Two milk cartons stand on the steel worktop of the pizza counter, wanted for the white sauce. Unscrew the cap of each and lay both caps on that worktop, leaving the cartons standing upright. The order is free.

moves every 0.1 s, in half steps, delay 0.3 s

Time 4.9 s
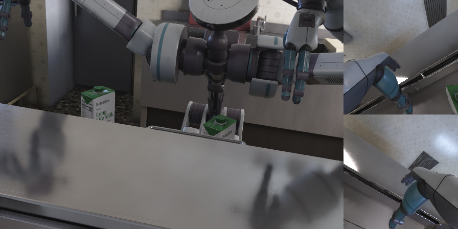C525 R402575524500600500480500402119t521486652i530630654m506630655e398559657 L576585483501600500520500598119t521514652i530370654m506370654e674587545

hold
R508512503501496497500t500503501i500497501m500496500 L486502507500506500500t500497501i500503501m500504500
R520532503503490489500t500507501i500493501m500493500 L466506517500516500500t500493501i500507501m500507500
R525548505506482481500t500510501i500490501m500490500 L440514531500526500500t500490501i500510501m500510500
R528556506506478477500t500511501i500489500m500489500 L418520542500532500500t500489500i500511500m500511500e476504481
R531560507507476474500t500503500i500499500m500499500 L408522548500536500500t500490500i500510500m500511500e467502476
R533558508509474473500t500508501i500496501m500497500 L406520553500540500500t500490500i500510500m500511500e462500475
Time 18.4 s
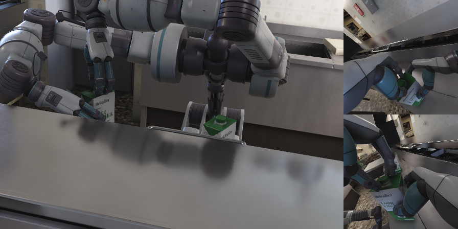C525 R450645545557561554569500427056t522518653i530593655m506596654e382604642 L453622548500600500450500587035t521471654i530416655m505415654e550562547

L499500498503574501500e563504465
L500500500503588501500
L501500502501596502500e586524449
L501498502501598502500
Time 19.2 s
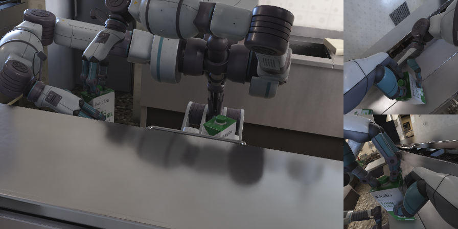C525 R449645545557561554569500427056t522518653i530593655m506596654e382605642 L453622548502600500544500590033t522469654i530416655m505415654e570567535

L503498501503592501500
L502500499503590501500e517586468
L502500499504588503500
L502498499504588503500
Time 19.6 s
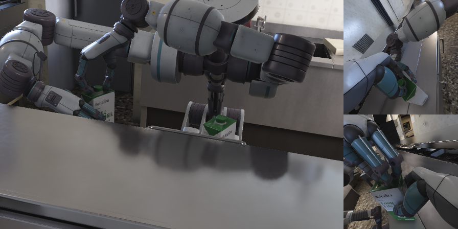C525 R450645544557561554569500427056t522518653i530593655m506596654e382605642 L453621549501600499595499532033t522469654i530416655m505415654e585586523

L502500499503582501500
L501500497502572499500e461552498
L500500500502548499500
L500498500502522499500
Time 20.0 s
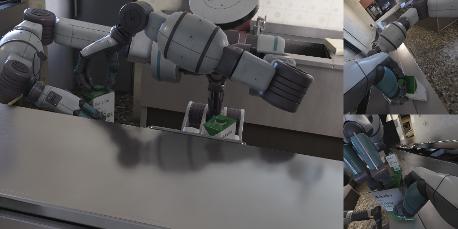C525 R450645544557561554569500427056t522518653i530593655m506596654e382604642 L453621549500600499597500476033t522469654i530416655m505415654e584599519

hold
hold
Lt500499500i499502500
Lt500495500i499505500m501504500
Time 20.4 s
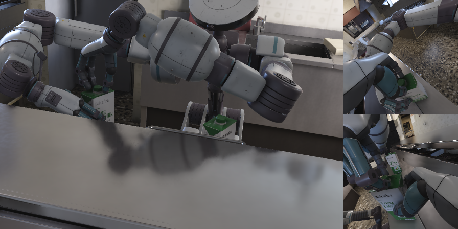C525 R449645544557561554569500427055t522518653i530593655m506596654e382605642 L453621549499600500586500449033t522469654i530416655m505415654e578607519

Lt500494500i500506500m501505500
L500500500t500494500i500506500m500505500
Lt500495500i500507500m500505500
Lt500500499i500502499m500505500
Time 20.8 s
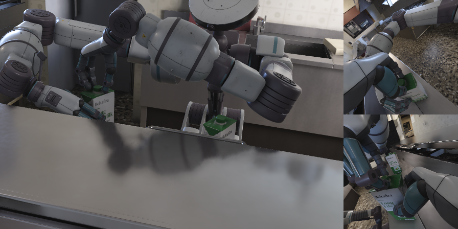C525 R449645544557561554569500427055t522518653i530593655m506596654e382605642 L453621549500600500586500449028t522466654i530419655m506417654e578607519

Li500501499m500505500
Lm500505500
Lt500499500m500505500
Lt500496499i500503499m500500499
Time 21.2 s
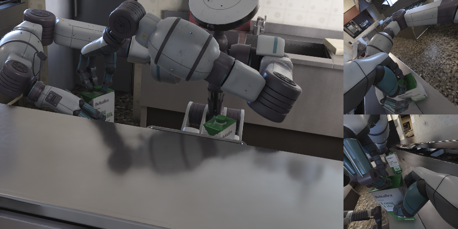C525 R450645544557561554569500427055t522519653i530593655m506596654e382605642 L453621549500600500586500449022t522465654i530422655m506423655e578607519

Lt500492499i500505499m500500499
Lt500491498
Lt500494499i500504499
L500500500500482500500m500502499
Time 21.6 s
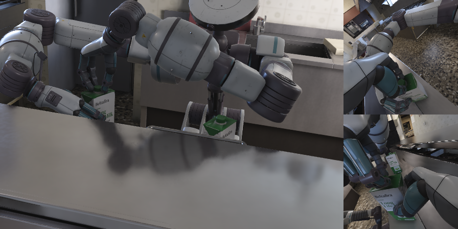C525 R450645545557561554569500427055t522518653i530593655m506596654e382605642 L453621549500600500586500449021t522465653i530423654m506425655e578607519

L500500500500456500500t500494499i499505499
L500500500500434500500
L498500501500422500500t501493498e542430507
L498500501500416500500t502491498i500505498m500503499
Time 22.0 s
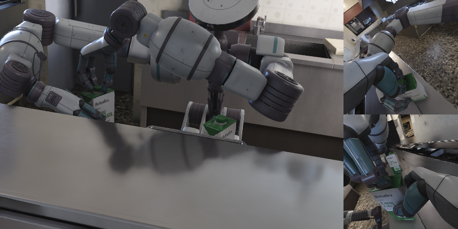C525 R450645544557561554569500427055t522518653i530593655m506596654e382605642 L453621549500600500593500463019t521464653i530423655m506425654e581604519

L498500501498414501500t502490498i500506498
L497500499498412501500e495412530
L497500499498410501500
L497502499498406501500e456412545
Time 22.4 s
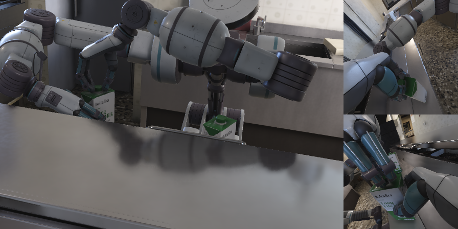C525 R450645545557561555569500428055t522518653i530593655m506596654e382605642 L453621549501600500599499515019t521463653i530423655m506425654e586592520

L497502499500402500500
L497502499499402498500e424428557
L496502497499400498500
L496502497498400496500e407456560
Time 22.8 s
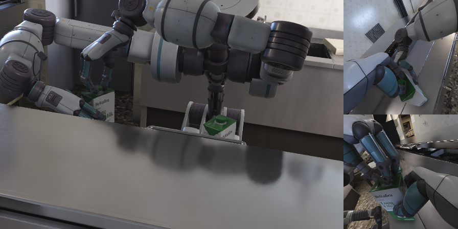C525 R450645545557561555569500428056t522518653i530593655m506596654e382604642 L453621549500600501567500574019t521463653i530424654m505425654e582574528

L499502498498400496500
L499502498498402496500e410480556
L499502498499412498500
L500502500499428498500
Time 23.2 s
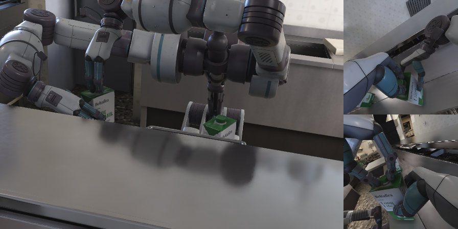C525 R450645545557561555569500428055t522519653i530593655m506596654e382605642 L453621548499600501500499600019t521463653i530424654m505425654e565562539

L500498500500458496500
L500494500501484497500
L500486500
L501480502
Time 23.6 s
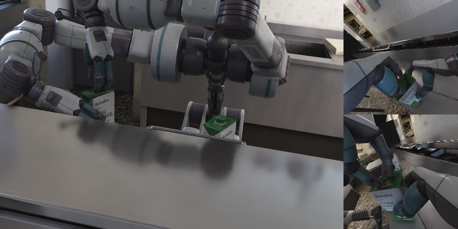C525 R450645545557561555569500428055t522518653i530593655m506596654e382604642 L453621548499600500444500583019t521463653i530424654m505425654e550561548

L498478501e499484512
L498478501e500482513
L500484500
hold
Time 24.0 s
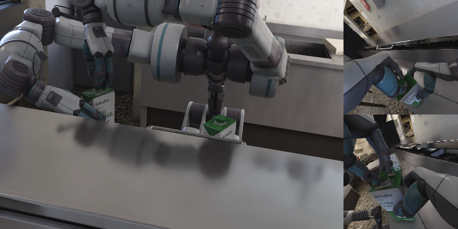C525 R450645545557561555569500427056t522518653i530593655m506595654e382604642 L453617548500600500442500581019t521463653i530424654m505425654e548560550

hold
hold
Rt499512499i499492498m501496499 L522496495500508500500
Rt500504500i500497500m500499500 L550494492500516500500
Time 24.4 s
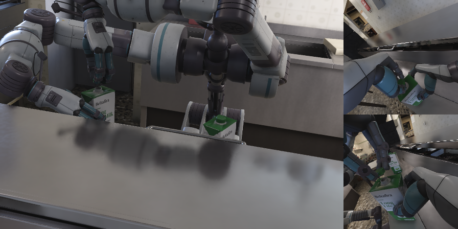C525 R450645545557561554569500427056t522518653i530593655m506595654e382604642 L453615548500600500442500581018t521463653i530424654m505425654e548557551

Rt500499500i500501500m500501500 L576494486500522500500
L587500484500528500500e599490460
Ri500501500m500501500 L585518485502530499500e602500458
Rt500501500i500501500m500501500 L577540487502530499500e593514458
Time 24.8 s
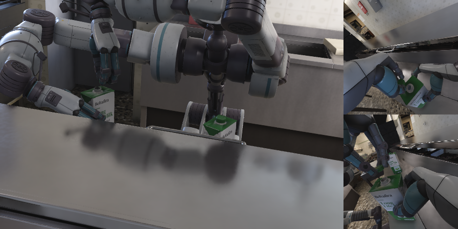C525 R450645545557561554569500427058t522517653i530593655m506596654e382605642 L462614546500600500450500587018t522463653i530424654m505425654e559556546

Rt500499500i500503500m500503500 L557564488501530497500
R498498496t500495500i500509500m500506500 L538580491499530498500
R485486485t500491500i500512500m500509500 L519590497500530500500
R474470471t500488500i500513500m500511500 L508592498502530499500e524546467
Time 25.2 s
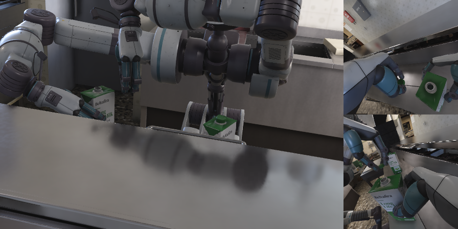C525 R450645545557561554569500427060t522515653i530595655m506597654e382605642 L477620544500600500469500595018t522463653i530424654m505425654e575557540

R463456459t500489500i500511500m500512500 L504590498502530499500e519544472
R457450452t500494500m500508500 L502582499500530500500e519546472
R464456458t500499500i500504500 L500576500500530500500e518544475
R474468468 L500570500501530502500e520540478
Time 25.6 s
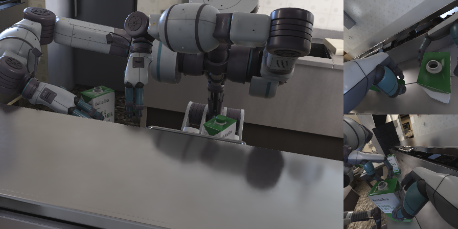C525 R446640540558561554569500427082t522505653i530608655m506608655e382603640 L481639543501600500491500600018t522463653i530424654m505425654e584566532

R485484485 L500564500501530502500e523540479
L500556500500530500500e526536480
L500548500500530500500e525534483
L501542497501530502500e528532485
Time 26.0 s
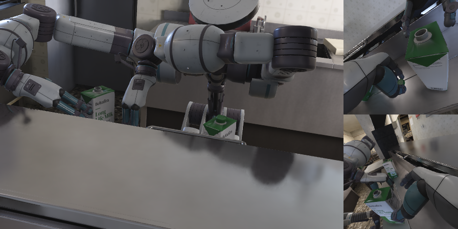C525 R439632532557561554569500427091t522502653i530613655m506613654e385598632 L481655543501600500514500599018t522463653i530424654m505425654e587575526

R500500500 L502536499501524502500
L500530500501518502500
L500522500
L500516500t501493498i500504499m501502500
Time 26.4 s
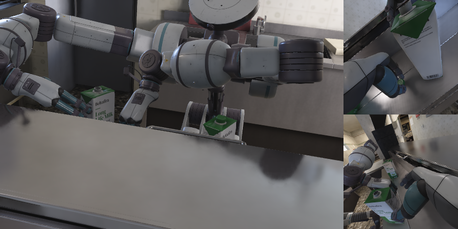C525 R438632532557561554569500427091t522502653i530613655m506613654e385597631 L481666543501600500536500593018t522463653i530424654m505425654e592583523

Lt500498500i500501500m500501500
Lt501500500i500499500m500500499
Lt500501500m500500499
Lt500501500i500499500m500499500
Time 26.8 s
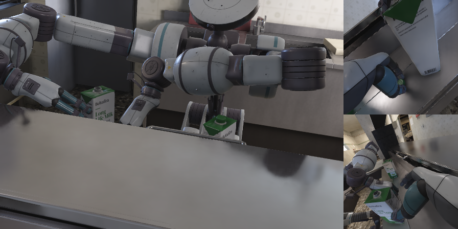C525 R438632532557561554569500427091t522502653i530613655m506613654e385597631 L481670543500600500541500591019t521463653i530424654m506425655e594587521

Lt500502500i500499500m500499500
Lt500504500i500497500m500496500
Lt500506500i500494500m500492500
Lt500507500i499493500m500492500
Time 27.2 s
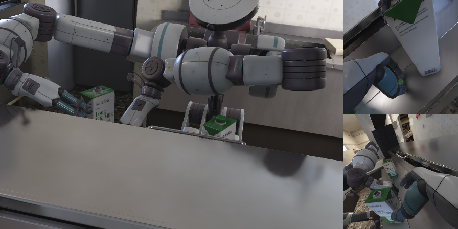C525 R438632532557561554569500427091t522502653i530613655m506613654e385597631 L481670543500600500541500591021t521464653i530422655m505423654e594587521

Li499493500m500496500
hold
hold
Lt500499500
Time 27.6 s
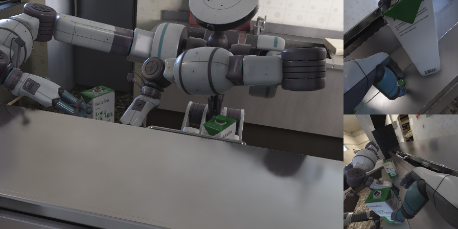C525 R438632532557561554569500427091t522502653i530613655m506613654e385597631 L481670543500600500541500591032t521469653i530417654m505416654e594587521

Lt501494500i500502500
Lt501491499i500505500m500502500
R499496498500502500500t500499500i500502500m500502500 L500498500500502500500t501490498i500506499
R496478497500508500500t500495500i500505500m500505500 L500480500498508501500t500496499i500502500m501500500
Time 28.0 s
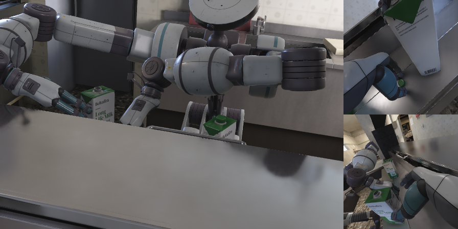C525 R438632532557561554569500427091t522502653i530613655m506613654e385597631 L481670543500600500541500591035t521470653i529414654m505416654e594587521

R496452497501516502500t500492500i500508500m500508500 L501454502498514501500t499506500i501495500m500495500e522472509
R505426497500524504500t500490500i500509500m500510500 L501424502500520500500t499512502i501491501m500493501e536458513
R521412496498530505500t500491499m500510500 L504404500500526500500t499511501m500494500e549456515
R551428494498532505500t500493499m500507500 L515396494500528500500t500507501
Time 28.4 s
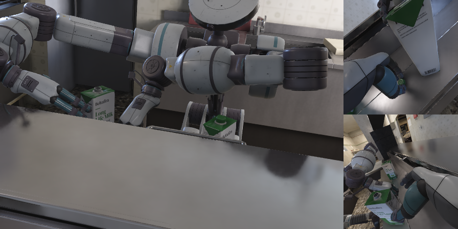C525 R438629531559561552566500425097t522500653i530617655m506617655e385597632 L481667543500600500545500589024t522462652i529418654m506417654e596586521

R580456493500532504500i500504500 L528400488500528500500
R597484495499532503500t500498500 L543410478502528499500m500499500
R600500498497534504500 L554422470502528499500e597496513
R604510500497534504500 L567436465501528502500e608506516
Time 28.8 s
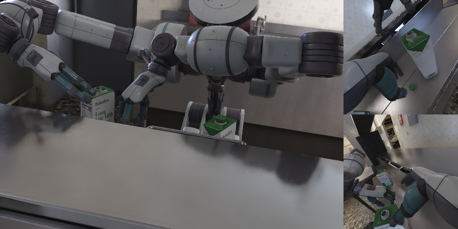C525 R448612529568564537545503411118t521488652i530625655m506628655e384593642 L484644542500600499563501578043t521474653i530410655m506410654e610577525

R605512502497532504500 L579448461501528502500e615520517
R604514500498532505500 L587458455502528499500e613530518
R606514499500534504500 L588468452502526499500
R606514499500534504500e521434498 L589470454500526500500
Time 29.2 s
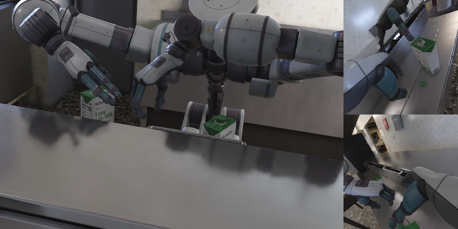C525 R470613528572566519523503403119t521488652i530627655m506628655e384592649 L498630535500600499578501563044t521474653i530410655m506410654e632578528

R604514500498532505500 L588470457500528500500
R592512500497528504500 L576472460500524500500
R577512501499524503500e562378488 L564478467502520499500e554524522
R568512501500522504500e570380484 L555482471502518499500e544518520
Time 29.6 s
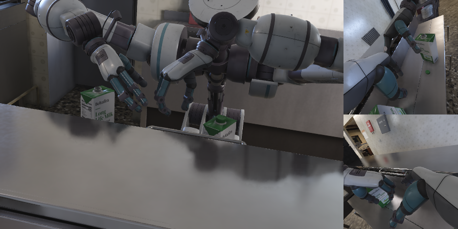C525 R489616527573569504501504400119t521488652i530627655m506628655e387583649 L514623526500600499588501548044t521474653i530410655m506410654e649584532

R561512500499520503500e581380483 L546482476500518500500
R555512498499518503500e577402478 L541486479499516498500
R554514499501518502500e550444467 L537488481501514497500
R555516497501518502500e520488447 L535488480502514499500
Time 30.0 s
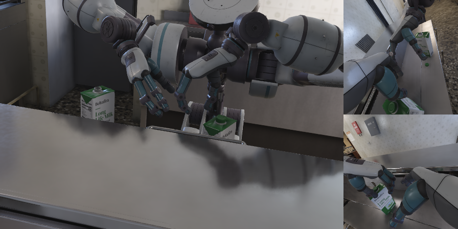C525 R506618526570571490483503401119t521488652i530627655m506628655e399559646 L528619519499600500594501534044t521474653i530410655m506410654e663591536

R560524489500524504500e512506419 L535484477500520500500
R564532485500530504500e523508396 L542486476500524500500
R558536481497532504500e529508390 L539488480500522500500
R544534484497532504500e532508398 L528492485500516500500
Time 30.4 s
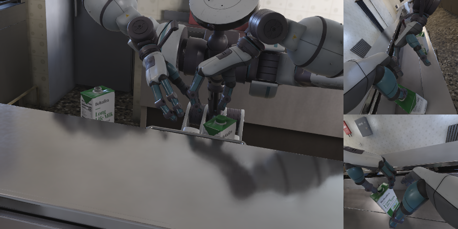C525 R518621526567572481470503405119t521488652i530627655m506628655e410545638 L537616515499600500598501522044t521474653i530410655m506410654e668594539

R525528487498526501500e533506420 L511494494
R516522492500518500500e527502443 L500498500
R508512498500510500500e516502469
hold
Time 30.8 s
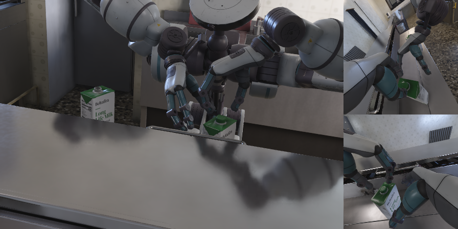C525 R528629521558574466449500414119t521488652i530627655m506628655e416547616 L544613511499600499600501508044t521474653i530410655m506410654e671598540

R500500500
hold
hold
R500500500 L500500500
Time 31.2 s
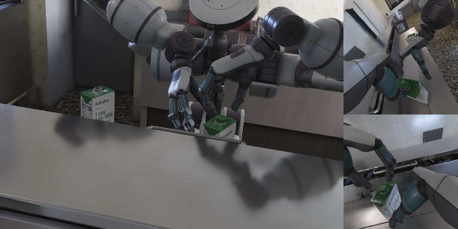C525 R530631521555574462443500418119t521488652i530627655m506628655e420547609 L544613511499600499600501508044t521474653i530410655m506410654e671598540

R500500500
R498500501
hold
hold
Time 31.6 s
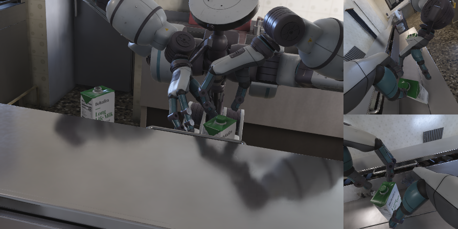C525 R530631520555574462443500418119t521488652i530627655m506628655e420547609 L544613512499600499600501508044t521474653i530410655m506410654e671598540

hold
R502502499 Lt500499500i500501500
R510512493e498520474 L500508500t500496500i500503500m500503500
R516524487e493540452 L499516498t500496499m500501500
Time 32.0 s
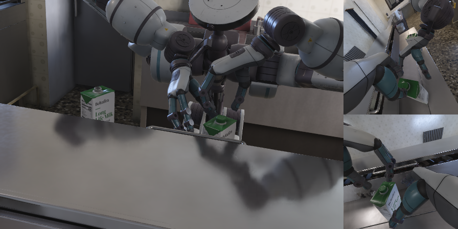C525 R529631521555574462443500418119t521488652i530627655m506628655e420547609 L544613512499600499600501508044t521474653i530410655m506410654e671598540

R519532484e493548443 L498520496502500499500t500498500
R519530484t500503501i500499500m500499500e496550444 L498520496i500501500
R519528485i499500500m500499500e497554445 L500518500t500495499i500504499m500502500
R520528487498500501500t500507502i500498501m500498500e497556445 L501518502t500499500i500501500m500501500
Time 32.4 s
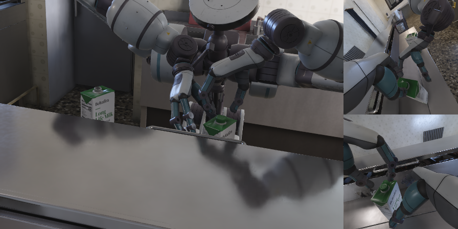C525 R532634519555574462443500418119t521488652i530627655m506628655e420551604 L544615512499600499600501508039t521471653i530413655m506411654e672599540

R519528485t500502500i500501499m500498500e497558447 L500518500m500502500
R517528485t500503501m500499500e498556454 L499518498
R514524488t500507502i500497501m500497501e501546463 L499516498i500499500
R512518494t499500500i500501500m500499500e498536474 L500512500t500501500
